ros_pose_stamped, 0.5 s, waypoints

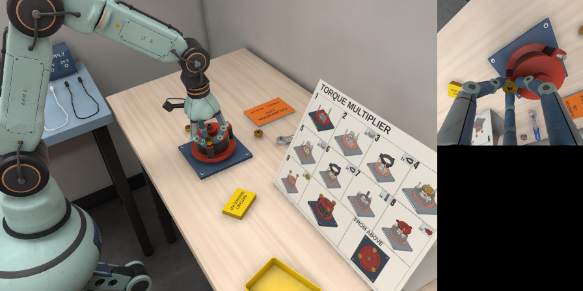R 419 -43 99, 1 0 -100, 89 46 0, 21, tips 0 -18 146, 15 10 146, -16 9 146. Base. Camera 125 -910 791, 27 74 -62, 89 -44 -14
pose: {position: {x: 0.4194, y: -0.0428, z: 0.0991}, orientation: {x: 0.518, y: 0.855, z: 0.000, w: 0.003}}
gripper: {position: 0.0205}
thumb: {thumb_x: 0.0000, thumb_y: -0.0181, thumb_z: 0.1460}
index: {index_x: 0.0151, index_y: 0.0100, index_z: 0.1462}
middle: {middle_x: -0.0163, middle_y: 0.0089, middle_z: 0.1457}
base: {forward: 0.0000, left: 0.0000, turn_left: 0.000}

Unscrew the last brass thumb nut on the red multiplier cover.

pose: {position: {x: 0.4193, y: -0.0430, z: 0.1003}, orientation: {x: -0.053, y: 0.999, z: -0.003, w: 0.006}}
gripper: {position: 0.0056}
thumb: {thumb_x: 0.0000, thumb_y: 0.0045, thumb_z: 0.1333}
index: {index_x: -0.0129, index_y: -0.0089, index_z: 0.1262}
middle: {middle_x: 0.0116, middle_y: -0.0041, middle_z: 0.1277}
